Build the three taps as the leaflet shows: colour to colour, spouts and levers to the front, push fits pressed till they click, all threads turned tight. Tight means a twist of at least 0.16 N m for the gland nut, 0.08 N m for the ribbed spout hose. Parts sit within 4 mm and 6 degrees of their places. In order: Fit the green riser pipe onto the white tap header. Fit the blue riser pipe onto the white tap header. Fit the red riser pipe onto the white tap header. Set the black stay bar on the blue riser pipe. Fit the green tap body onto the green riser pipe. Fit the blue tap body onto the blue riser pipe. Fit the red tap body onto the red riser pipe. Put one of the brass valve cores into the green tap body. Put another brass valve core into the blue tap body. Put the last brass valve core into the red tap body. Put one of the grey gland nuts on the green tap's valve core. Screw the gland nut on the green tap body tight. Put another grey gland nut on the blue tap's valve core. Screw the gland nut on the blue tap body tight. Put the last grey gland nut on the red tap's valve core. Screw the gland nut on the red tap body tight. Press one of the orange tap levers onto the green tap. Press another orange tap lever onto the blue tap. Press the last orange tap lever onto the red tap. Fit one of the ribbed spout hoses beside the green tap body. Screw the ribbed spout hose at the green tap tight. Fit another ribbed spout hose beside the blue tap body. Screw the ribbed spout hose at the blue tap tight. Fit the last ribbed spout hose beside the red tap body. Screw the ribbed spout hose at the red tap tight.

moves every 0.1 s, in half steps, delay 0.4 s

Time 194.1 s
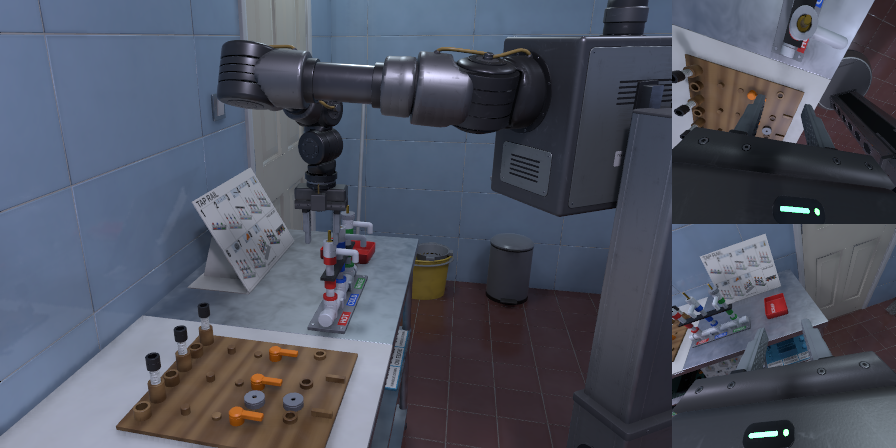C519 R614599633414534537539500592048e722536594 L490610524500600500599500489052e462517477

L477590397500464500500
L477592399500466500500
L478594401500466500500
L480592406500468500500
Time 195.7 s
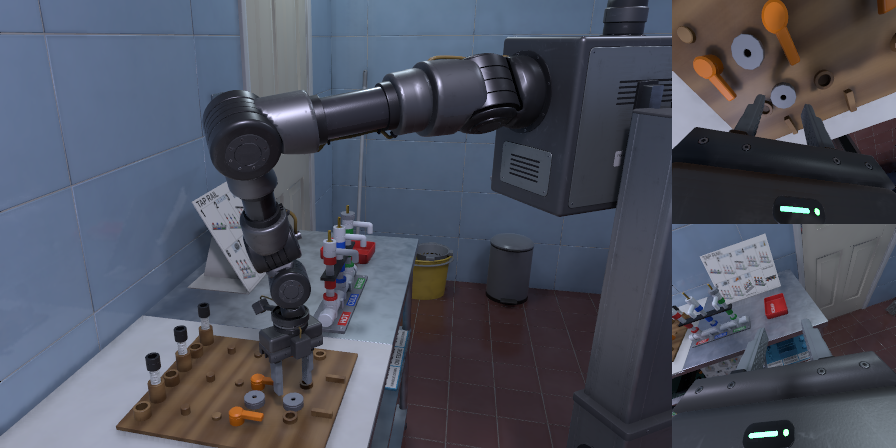C519 R614599634414535537539500592048e722536594 L477659465500600499582500557052e465533438

L500514500500498500500
L500522500
L500528498502498500500
L500532498502498500500
L498532498e501526513
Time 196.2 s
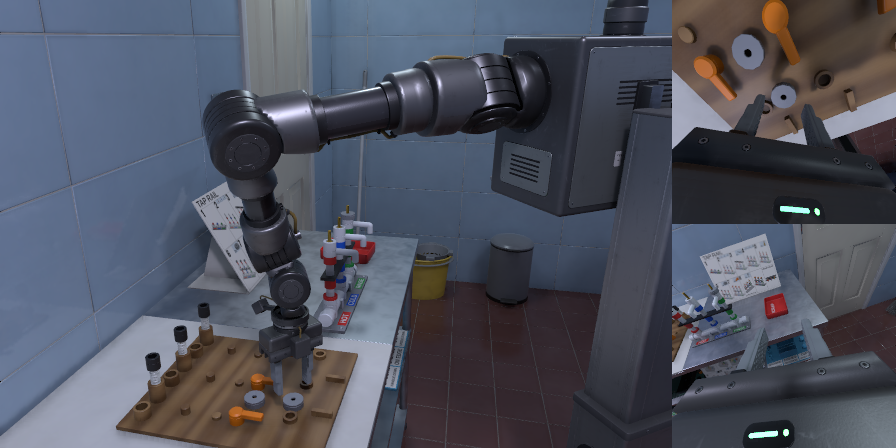C519 R614599633414535537539500592048e722536594 L477659464500600500582500557052e465533438

L498526500
L500520498
L502510500
hold
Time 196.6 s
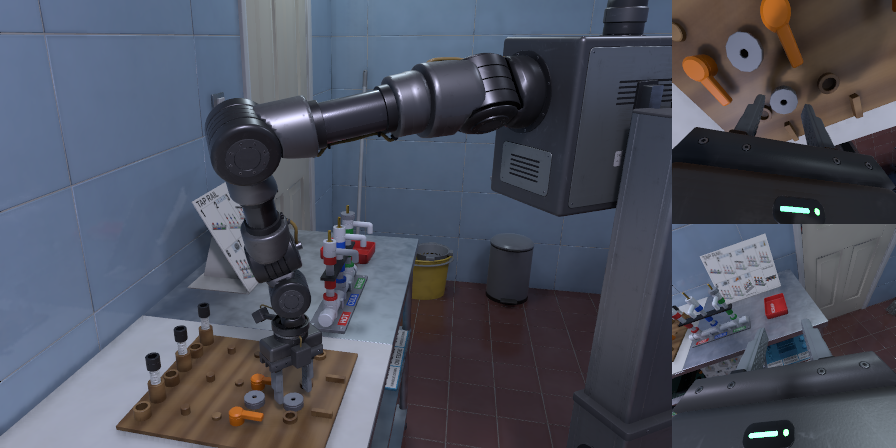C519 R614599634414535537539500592048e722536594 L477664464500600500581500558052e465536441

L500500500
hold
hold
L500500500500500500460
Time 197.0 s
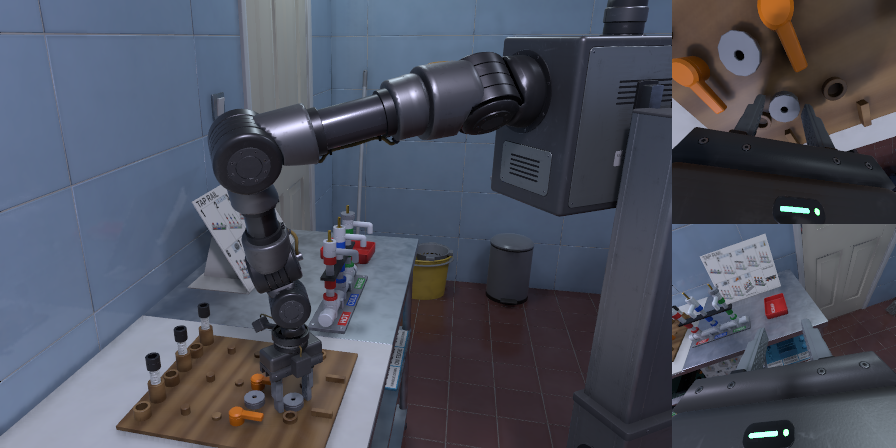C519 R614599634414535537539500592048e722536594 L477668464500600500581500558052e465540443

L500500500500500500460
L500500500500500500460
L500500500500500500460
L500500500500500500490
L500500500500500500490
L500492500500498500490
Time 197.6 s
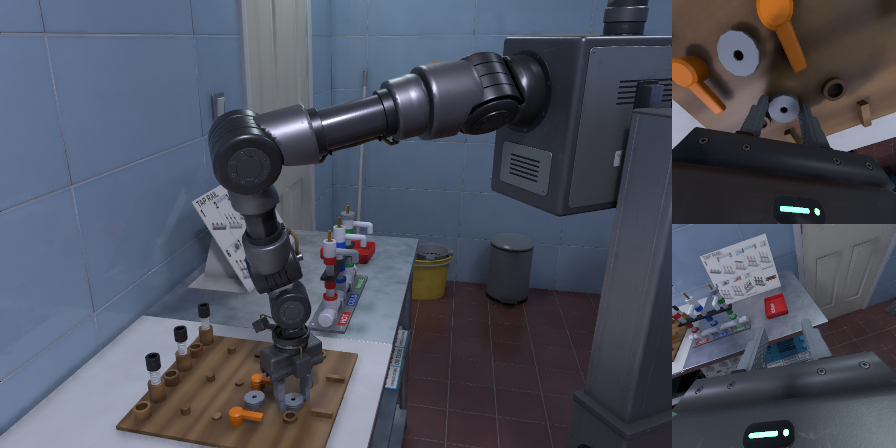C519 R614599633414535537539500592048e722536594 L477668464500600500581500558040e465540443

L502480502500496500500
L501462513500490500500
L506448528500482500500
L509430545500470500500
L514414560500458500500
L516404575500446500500
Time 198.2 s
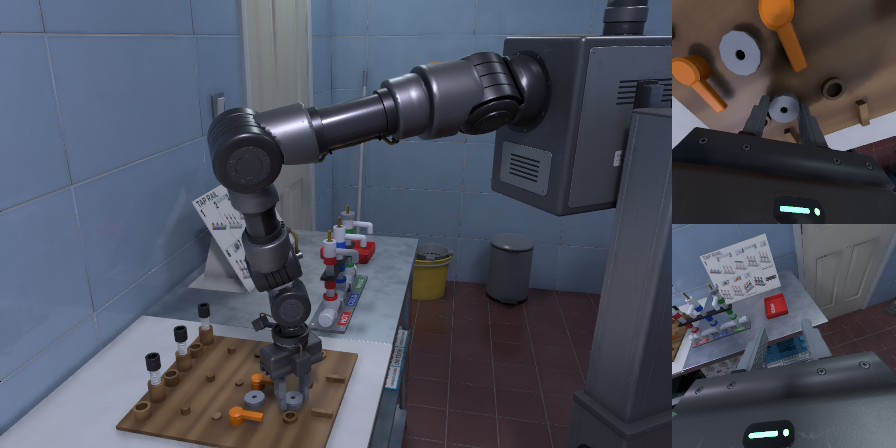C519 R614599634414535537539500592048e722536594 L477667464500600500581500559040e465539442

L519402590498436500500
L521402601498430500500
L522402605498428500500
L522402607500426500500
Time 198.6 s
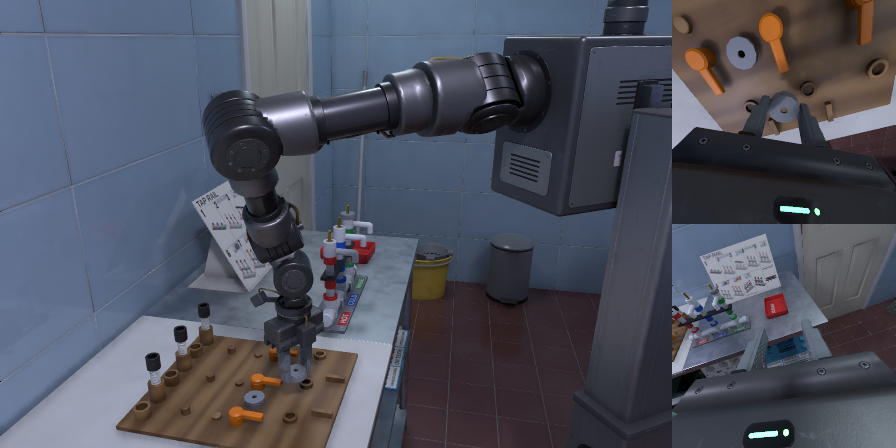C519 R614599633414534537539500592048e722536594 L478656470500600501571500570040e465533438

L522402607500424500500
L524406607498424500500e485486597
L525410610498422498500e490472612
L526414616500420500500e494450622
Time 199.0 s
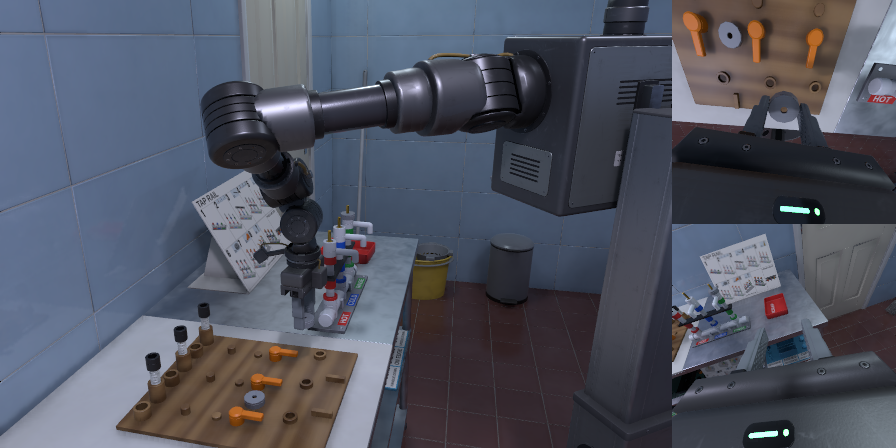C519 R614599633414534537539500592048e722536594 L483635490500600500529500596040e464530443

Re500502500 L526422618500418500500e505430628
L527434622498414500500e516416632
L527448629498408500500e528416635
L529464631500404500500e541434632
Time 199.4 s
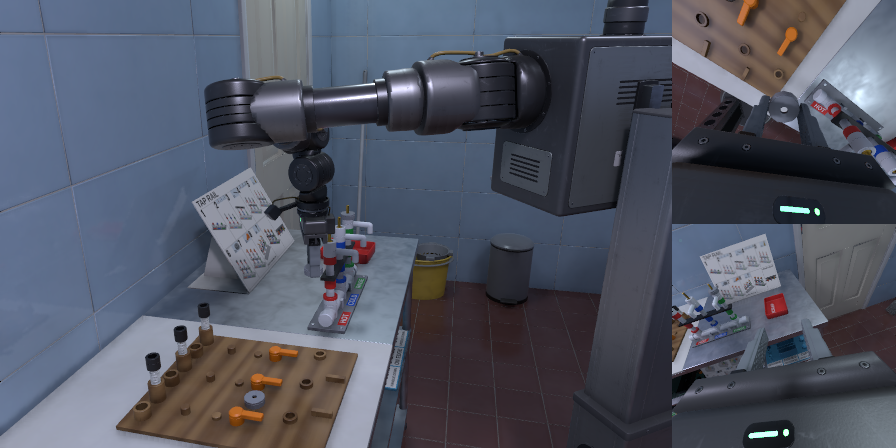C519 R614599633414534537539500592048e722536594 L487616511500600500478500598040e461528461

L528480637502402500500
L528498633502404500500
L526516624500410500500
L523526611502420500500
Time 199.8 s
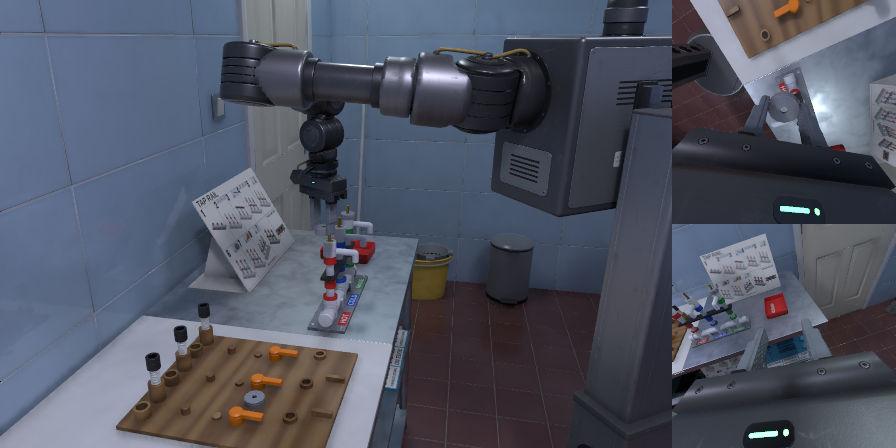C519 R614599633414535537539500592048e722537594 L492603535500600499429501570040e464513486

L519530590502436500500
L514528567502452500500
L510526541502468500500
L504518521502482500500
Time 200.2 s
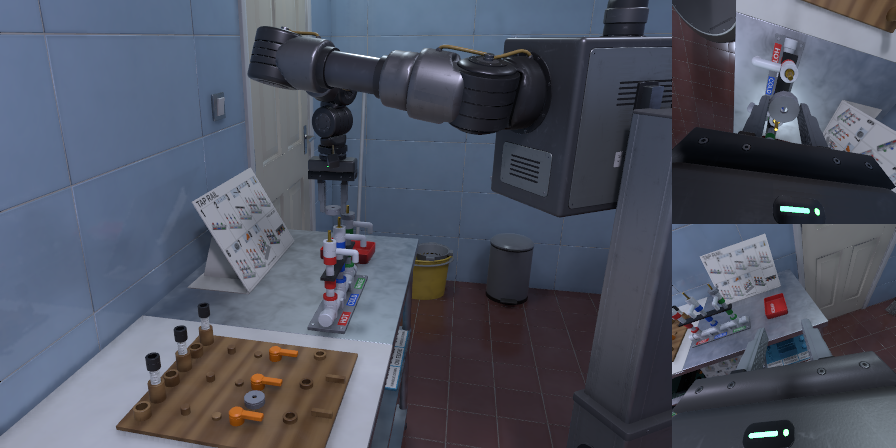C519 R614599634414535537539500592048e722537594 L497601561500600499401500514040e473510510

L500510508500492500500
L500502502
L500500498500500500500
L500500498
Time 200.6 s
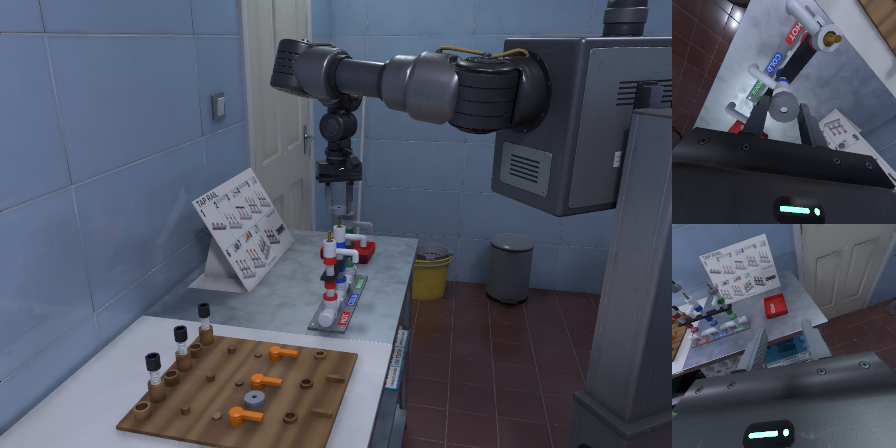C519 R614599634414535537539500592048e722537594 L500607576500600499402500478040e481516523

hold
hold
L500502500
L498506500
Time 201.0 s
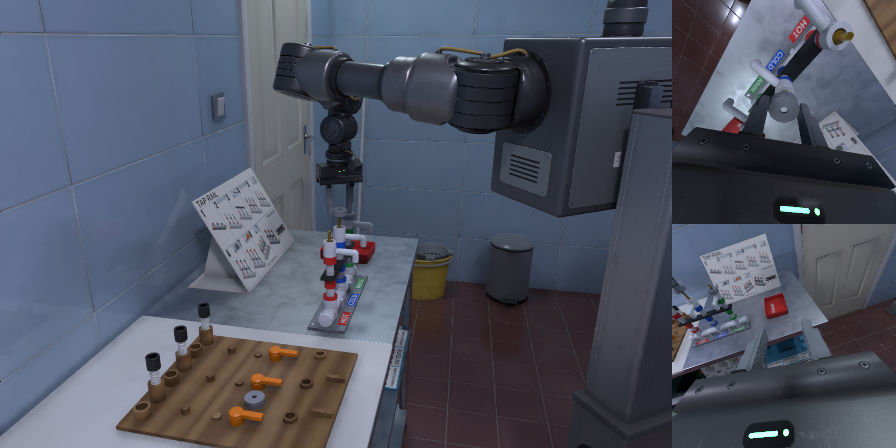C519 R614599634414535537539500592048e722537594 L500608577500600500403500475040e482517524

L498510500
L498514500
L500514500e502504502
L500512500e502502502
L500510500e502502502
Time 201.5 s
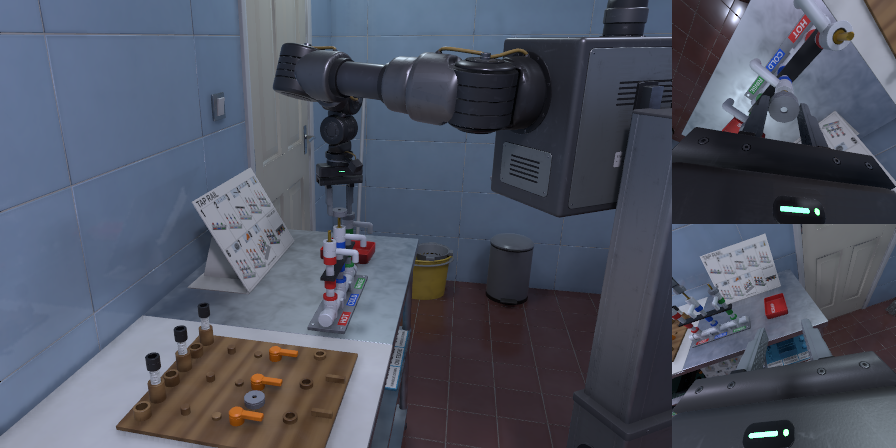C519 R614599634414535537539500592048e722537594 L500608577500600500403500475040e482517524

L500512500
L500512500
L500512500
L500512500
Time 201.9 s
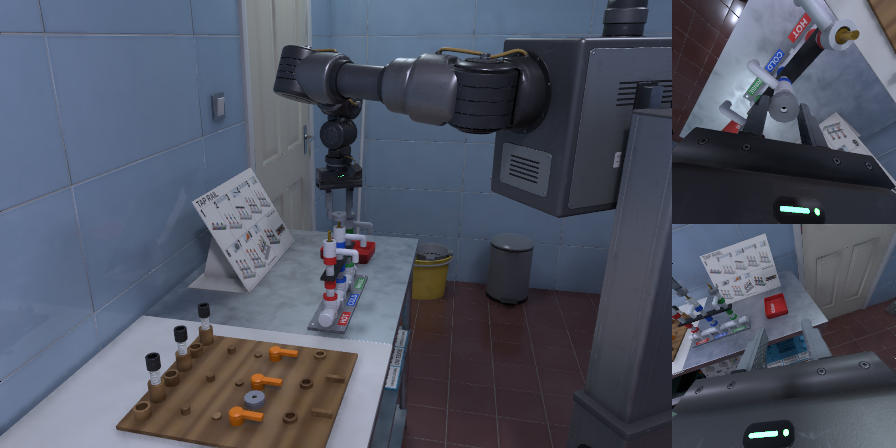C519 R614599634414535537539500592048e722537594 L500611577500600500403500475040e482518524

L500514498
L500512498
L500512498
L500512500
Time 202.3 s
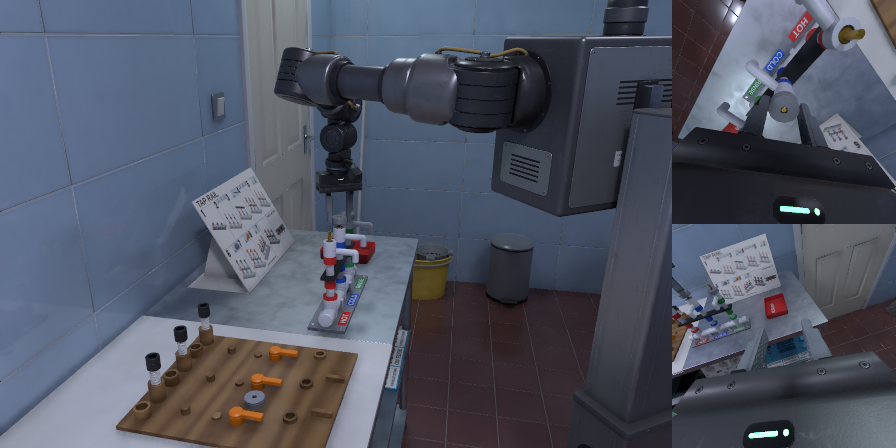C519 R614599634414535537539500592048e722537594 L500613577500600500403500475040e482519524

L500512500
L500512500
L500512500
L500516500
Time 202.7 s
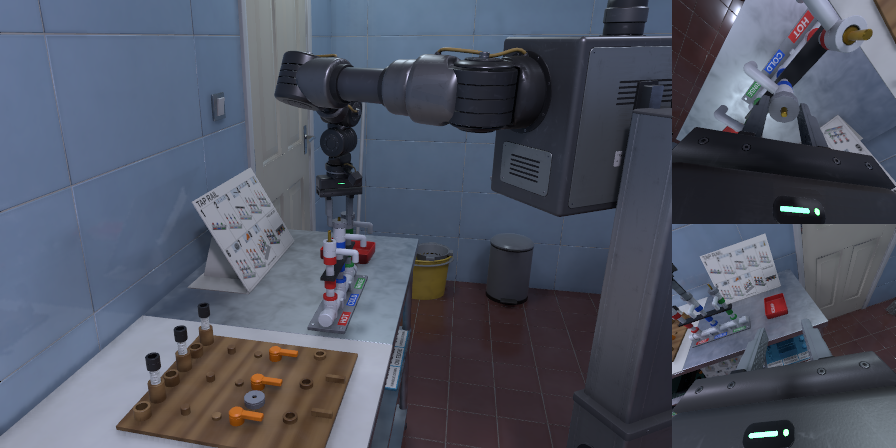C519 R614599634414535537539500592048e722537594 L500616576500600500403500475040e482521525

L500522500
L498502500
hold
hold
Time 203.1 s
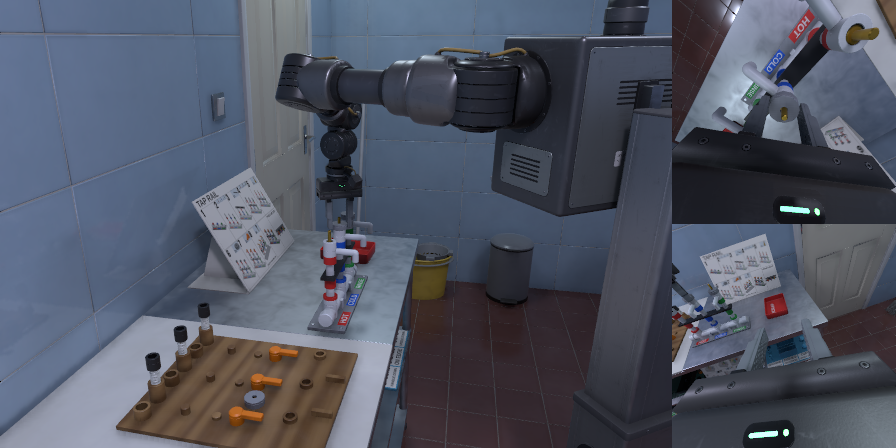C519 R614599633414534537539500592048e722536594 L500617577500600500403500475040e483522525

L500502500
hold
hold
hold
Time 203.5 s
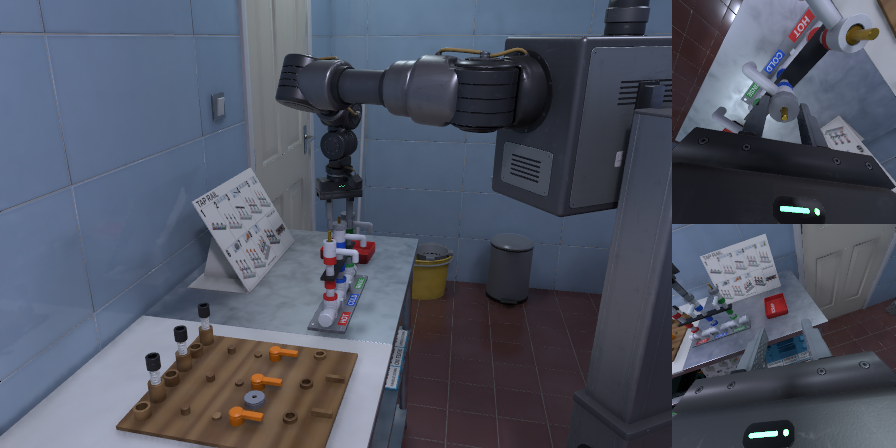C519 R614599633414535537539500592048e722537594 L500617577500600500403500475040e482522525

L500504500500546500500
L500506500500594500500
L500506500500626500500e505480507
L500506500500628500500
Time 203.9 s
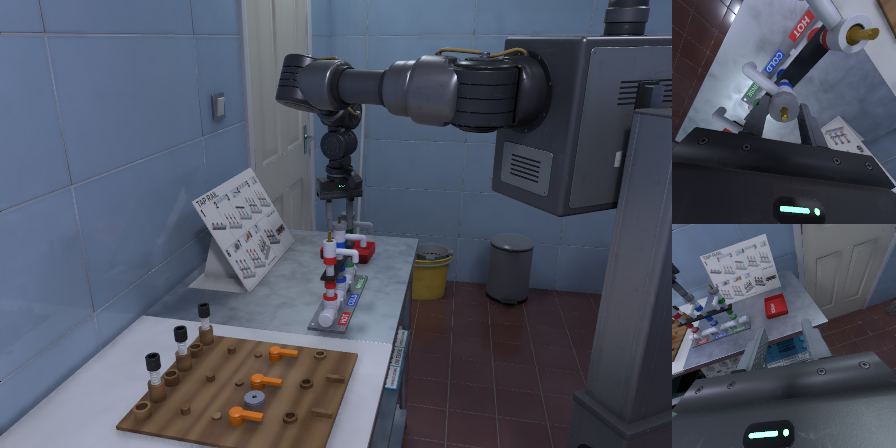C519 R614599633414534537539500592048e722537594 L500617577500600500403500475040e482522525

L500506500500628500500e507472508
L500506500500624500500
L500506500500598500500
L500506500500568500500
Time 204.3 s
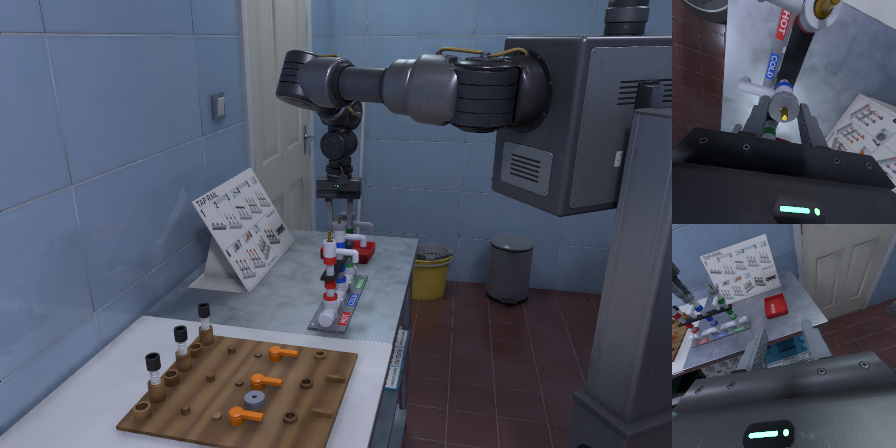C519 R614599633414534537539500592048e722537594 L500617577500600500403500524040e483520525

L500506500500550500500
L500506500500544500500
L500506500500544500500e500506500
L500506498500548500500
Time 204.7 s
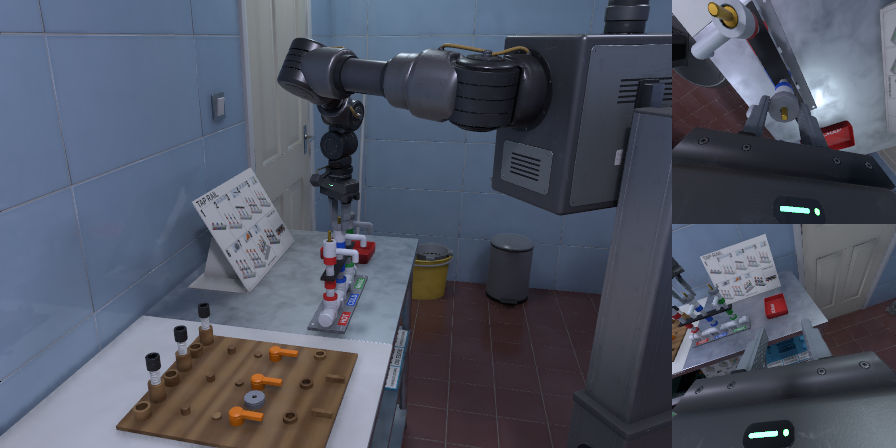C519 R614599633414534537539500592048e722536594 L500617577500600500448500585040e485516527

L500506498500576500500e500506500
L500506500500604500500
L500506500500622500500e500504500
L500506498500628500500
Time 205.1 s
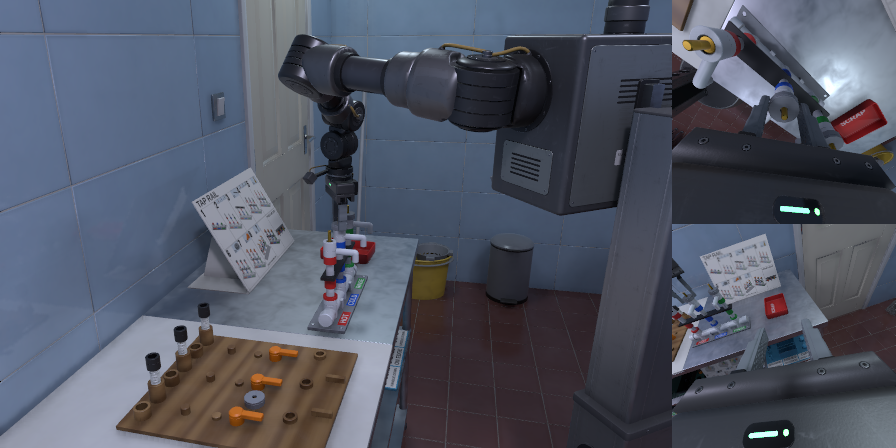C519 R614599633414534537539500592048e722536594 L500617577500600500473500596040e485515527

L500506498500630500500e497508497
L500506500500630500500
L500506500498628500500e498510500
L500506498500630500500
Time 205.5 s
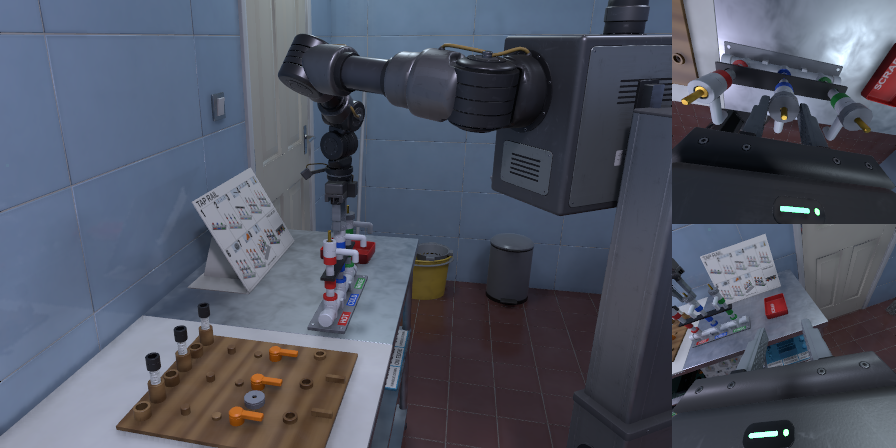C519 R614599633414534537539500592048e722536594 L500618576500600500537500593040e485514527

L498506498500630500500e500508500
L498506500500628500500e500502500
L500506500500630500500e500506500
L500506500500630500500
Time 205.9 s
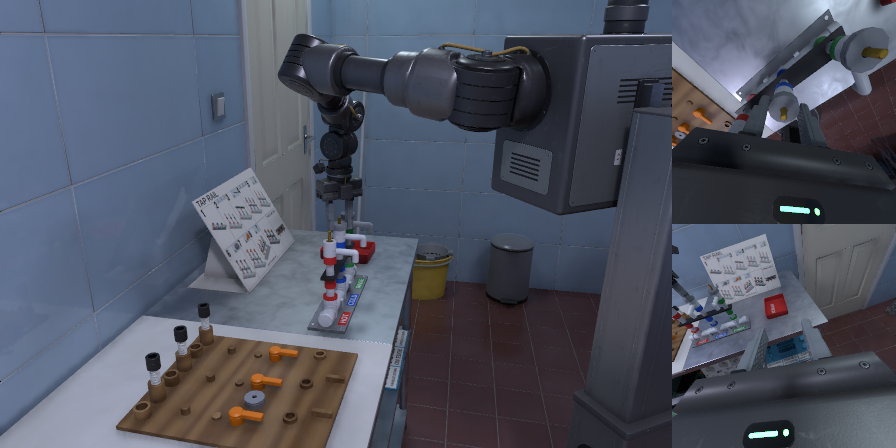C519 R614599633414534537539500592048e722536594 L500618576500600500594500533040e485514527

L500506500500628500500e502504502
L500506500500622500500e502506502
L498506500500582500500
hold
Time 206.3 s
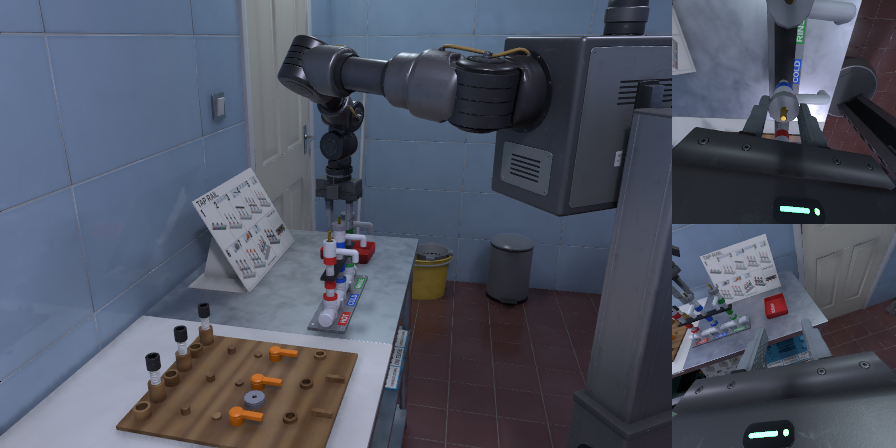C519 R614599633414534537539500592048e722537594 L500618576500600500587500450040e485515527

hold
hold
hold
L498500500
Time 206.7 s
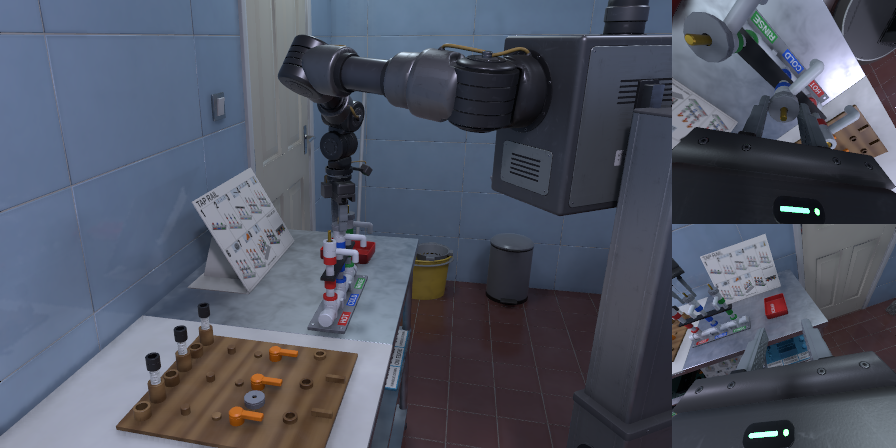C519 R614599633414534537539500592048e722536594 L500618576500600500529500404040e485514527

hold
hold
hold
L500500500500500500500
hold
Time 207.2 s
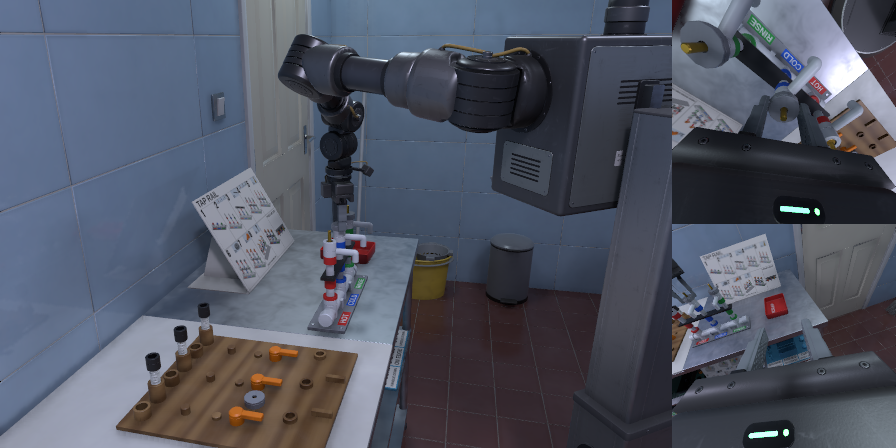C519 R614599633414534537539500592048e722536594 L500618576500600500526500403040e485514527

hold
hold
L500500500500500500510
L500500500500500500507
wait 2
L500500498500490500500
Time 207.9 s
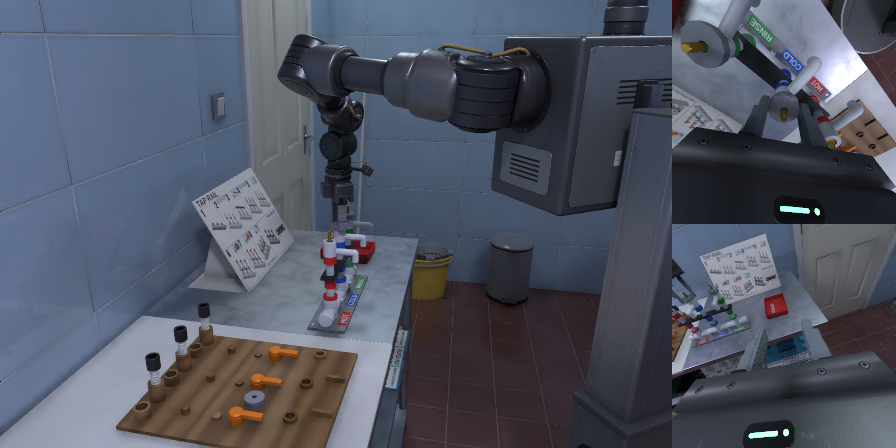C519 R614599634414534537539500592048e722536594 L500618576500600500526500403040e485514527

L500502498500448500500
L500502498500406500500
L500504498500380500500
L498502500500374502500
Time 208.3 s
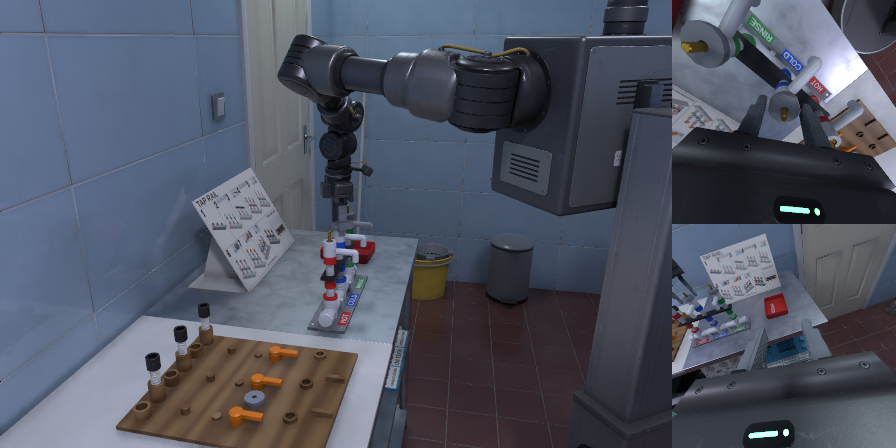C519 R614599634414535537539500592048e722536594 L500618576500600500526500403047e485514527

L498500498500372500500
L500498500500372500500
L502500498500374500500e495518497
L502500500500372500500
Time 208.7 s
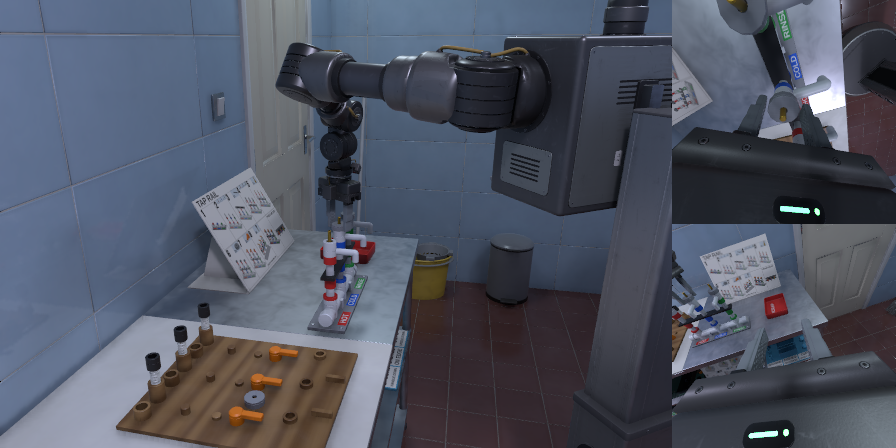C519 R614599634414535537539500592048e722536594 L500618576500600500570500429047e483518526

L500500500500372500500
L500500500500374500500e498508498
L500502500500374500500
L502500500500372500500e502496502
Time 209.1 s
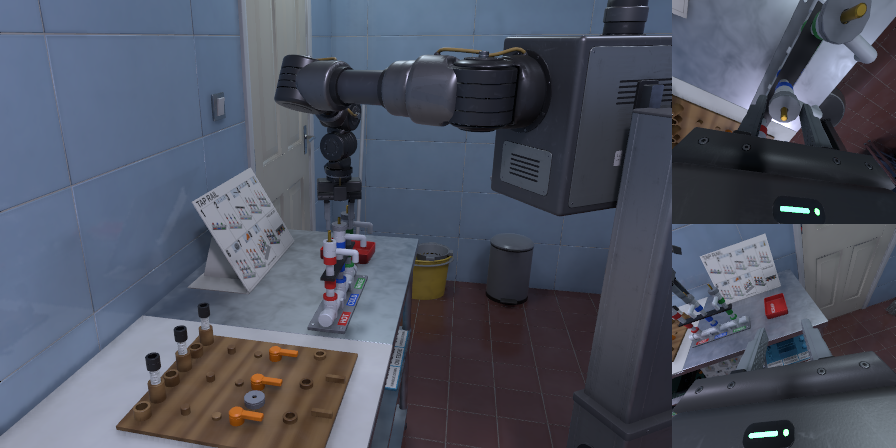C519 R614599634414535537539500592048e722536594 L500618576500600500598500517047e482523524

L502500498500374500500
L502498500500374500500e502494502
L500500500500374500500e502496502
L500500502500374500500e503494505
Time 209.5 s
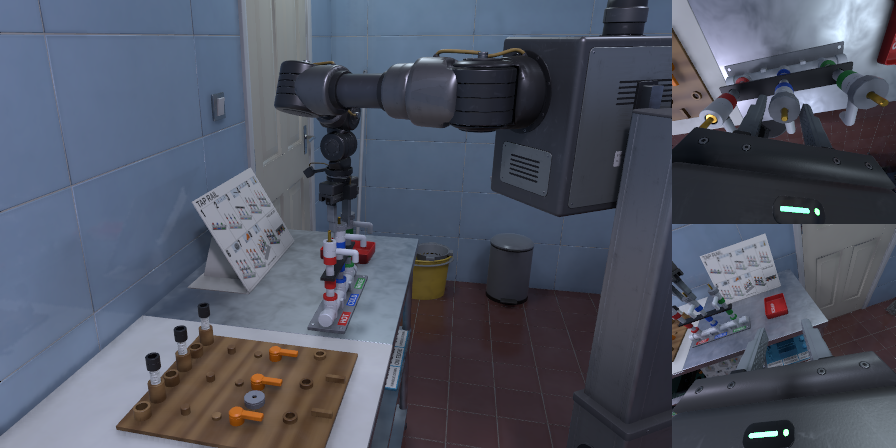C519 R614599634414535537539500592048e722537594 L500618576500600500551500586047e482525524

L500500500500372500500e501500504
L500500500500374500500
L500500500500372500500e500502498
L498500500500374498500e498500500
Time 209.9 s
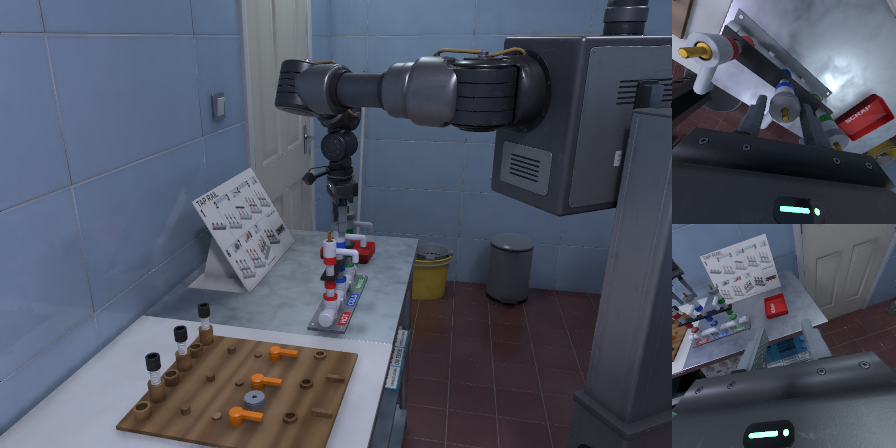C519 R614599634414534537539500592048e722536594 L501618576500600500469500595047e482525524

L498500500500372500500e502490500
L500498500500384500500
L502498500500424500500
hold
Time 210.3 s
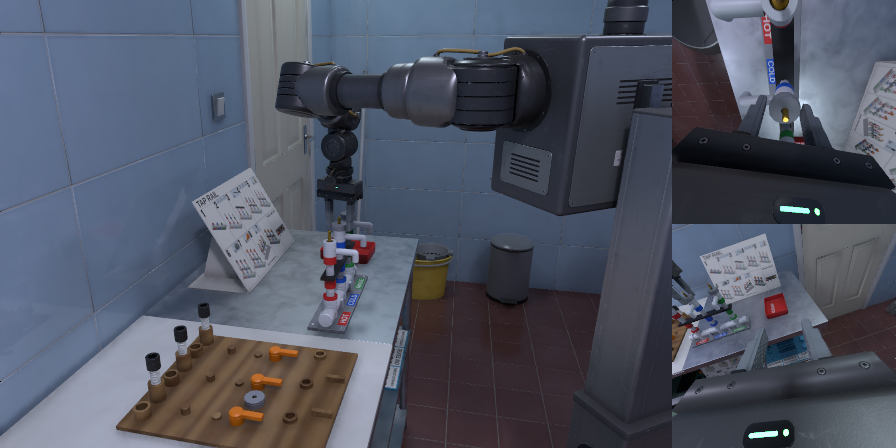C519 R614599634414535537539500592048e722536594 L501618576500600500413500549047e482526524

hold
hold
L500500500500500500460
L500500500500500500460
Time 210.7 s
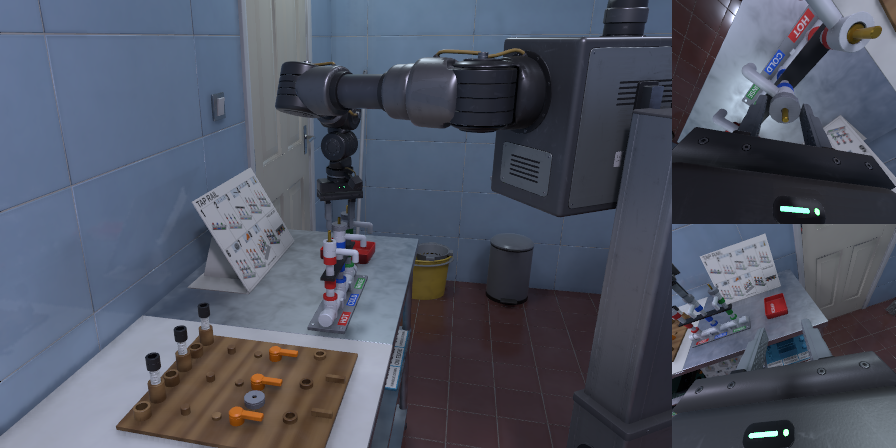C519 R614599634414535537539500592048e722537594 L501618577500600500403500475047e482525524

L500500500500500500460
L500500500500500500490
L500500500500512500490
L500500500500552500490
L500500500500596500500e503480507
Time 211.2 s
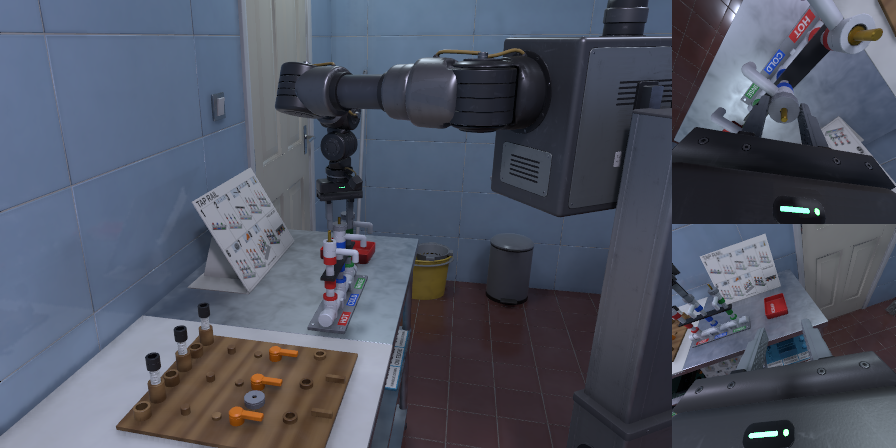C519 R614599634414535537539500592048e722537594 L500618577500600500403500474040e482526524

L500500498500622500500
L500500498500626500500
L500500498500628500500e508472508
L500500498500626500500
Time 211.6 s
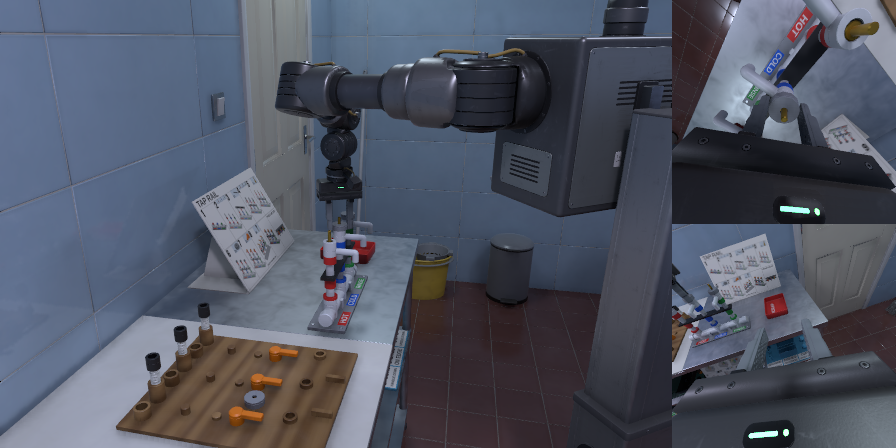C519 R614599634414535537539500592048e722537594 L500618577500600500402500479040e482525524

L500500498500628500500
L500500498500626500500
L500500498500628500500
L500500498500626500500
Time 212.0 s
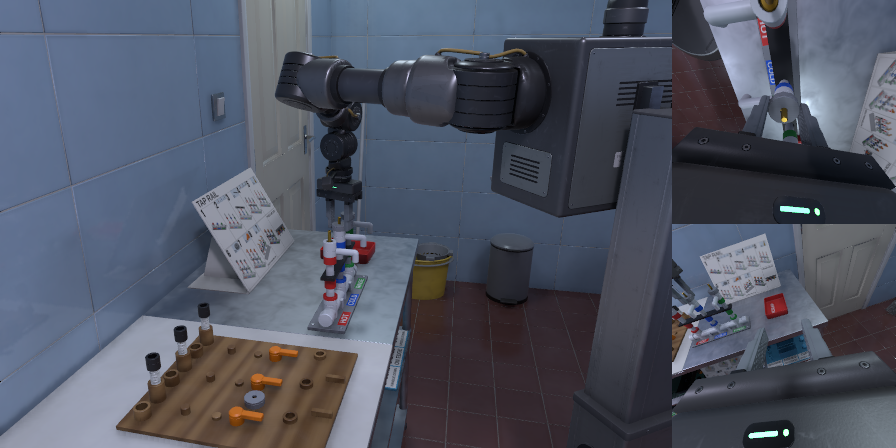C519 R614599634414535537539500592048e722537594 L500618576500600500423500564040e483521525

L500500498500628500500e503490503
L500500498500628500500e500500500
L500500498500628500500e500506500
L500500498500628500500
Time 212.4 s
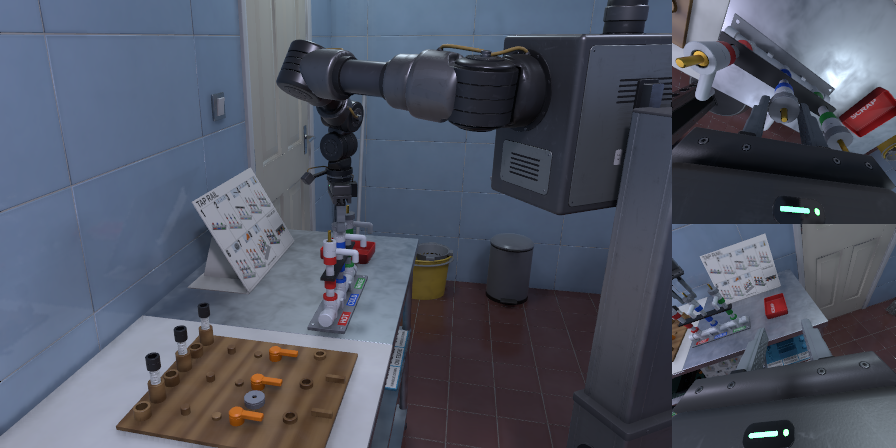C519 R614599634414535537539500592048e722536594 L500618576500600500498500600040e484516527

L498500498500628500500e500498500
L498500498500628500500e498500498
L498500498500628500500e495508495
L498500500500628500500
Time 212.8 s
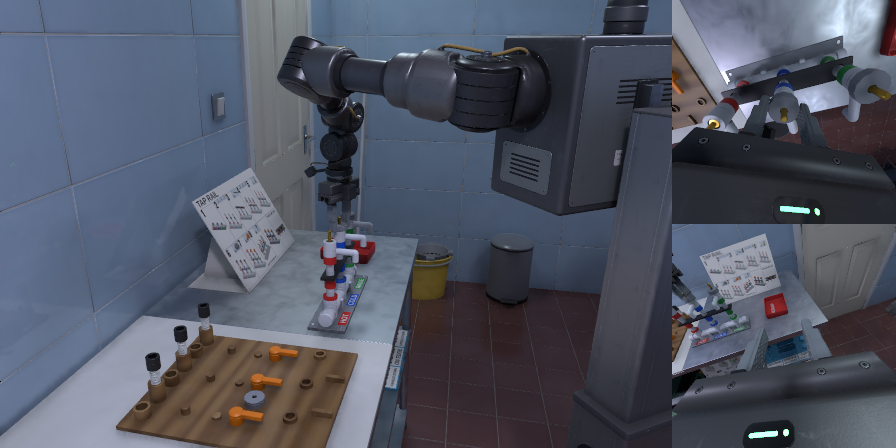C519 R614599634414535537539500592048e722536594 L500618576500600500574500567040e485515527

L498500500500626500500e500504500
L498500500500626500500
L500500500500628500500e497504497
L500500500500618500500
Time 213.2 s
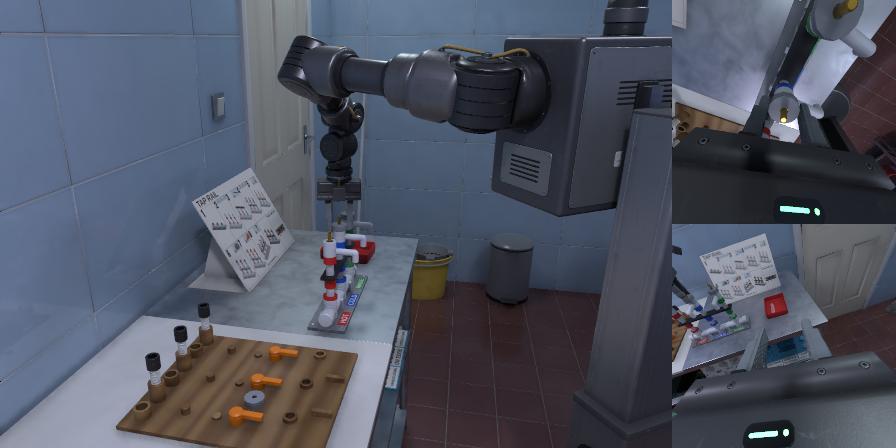C519 R614599634414535537539500592048e722537594 L500618576500600500599500488040e485515527

L498500500500576500500
hold
hold
hold
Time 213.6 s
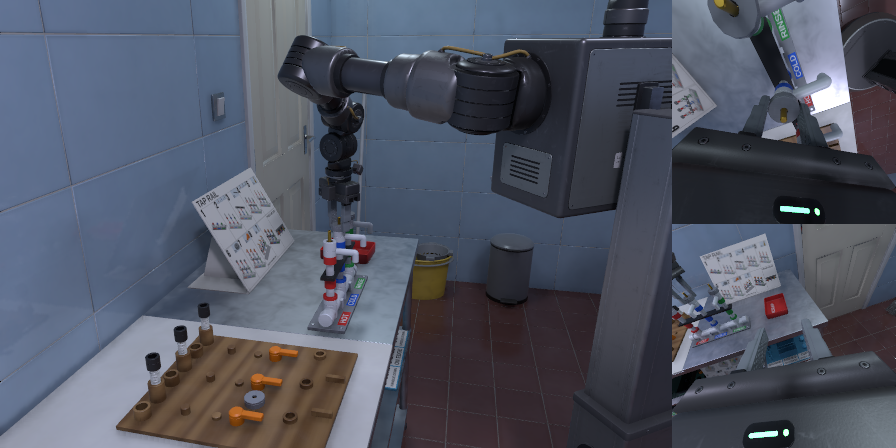C519 R614599634414534537539500592048e723537594 L500618576500600500556500417040e485515527

hold
hold
L500500500500500500510
L500500500500500500507
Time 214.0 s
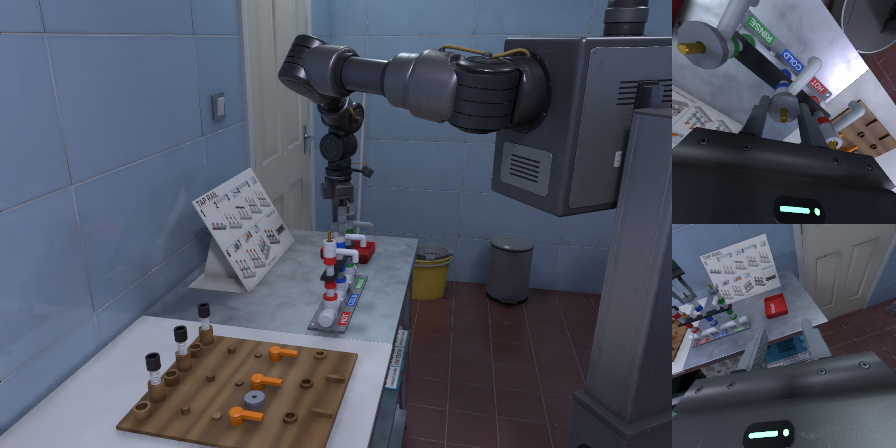C519 R614599634414534537539500592048e722537594 L500619576500600500525500403040e485514527

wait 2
L500498500500490500500
L500498498500448500500
L500500498500404500500
L500500498500378500500
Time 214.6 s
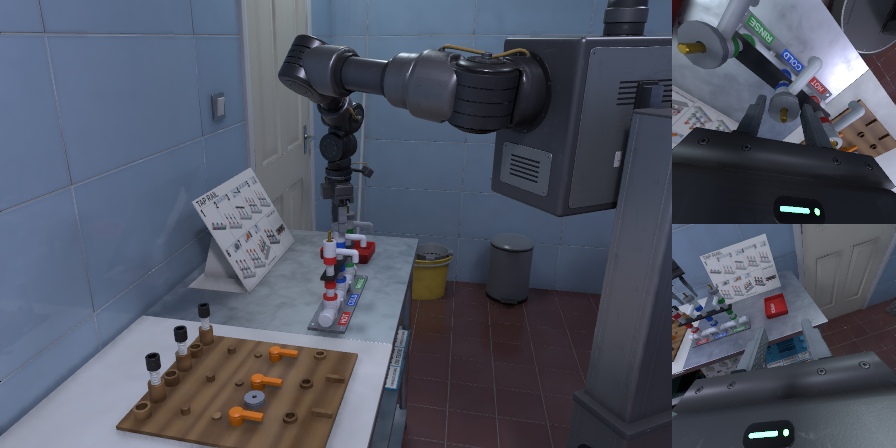C519 R614599634414534537539500592048e722537594 L500619576500600500525500403048e485514527

L498500500500374500500
L500500500500372500500
L500502498500372500500
L502500498500372500500
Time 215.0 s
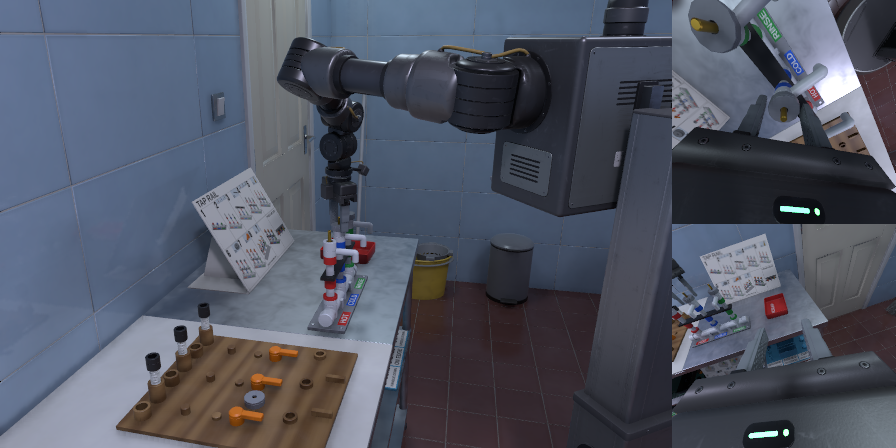C519 R614599634414534537539500592048e722537594 L500618576500600500554500416047e484516526

L500500498500374500500e495518497
L502500498500374500500
L500500500500374500500e500504502
L502500500500372500500
